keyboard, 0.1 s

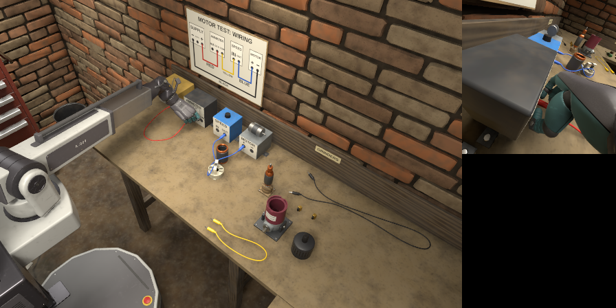R -162 1079 1215, 22 94 26, 77 0 -64, 6, tips 15 29 104, 18 66 105, 7 33 76, -8 29 70, -18 30 61. Base. Camera 1957, 1 74 68, 100 -1 0

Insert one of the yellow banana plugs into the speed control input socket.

> z2 middle -1 0 3 ring 0 1 2
